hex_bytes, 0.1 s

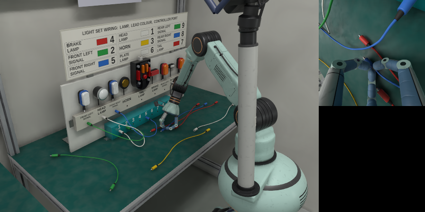R 44 766 1263, -32 86 -39, 54 51 67, 9, tips 0 -13 131, 11 5 131, -10 6 131. Base. Camera 774, 1 44 90, 100 -2 0

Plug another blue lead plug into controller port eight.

8077B9791800800800F7E8008177FD7EE7F77FD8127F37F5800800800
